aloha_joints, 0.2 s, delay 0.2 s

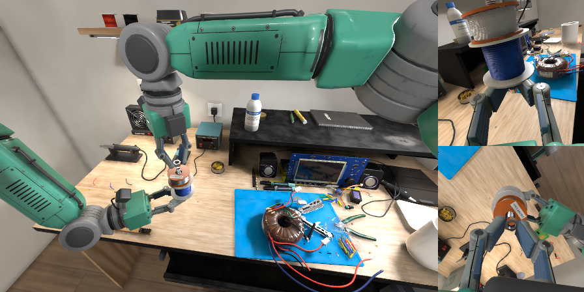R joints 113 -10 86 76 -66 -88 -136, 411 139 280, 0 0 -100, -66 75 0, 16. L joints 114 35 13 132 -79 67 -23, 407 143 160, 50 -87 0, -87 -50 0, 10. Torso joints 261. Base. Camera 131 12 530, 81 8 -59, 10 -99 0
[1.989, 0.617, 0.220, 2.303, -1.382, 1.170, -0.403, 0.09, 1.973, -0.167, 1.501, 1.334, -1.156, -1.532, -2.379, 0.14, 0.261, 0.000, 0.000, 0.000]

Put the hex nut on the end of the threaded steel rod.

[1.990, 0.617, 0.220, 2.303, -1.382, 1.171, -0.404, 0.00, 1.959, -0.170, 1.480, 1.345, -1.169, -1.506, -2.377, 0.00, 0.261, 0.000, 0.000, 0.000]
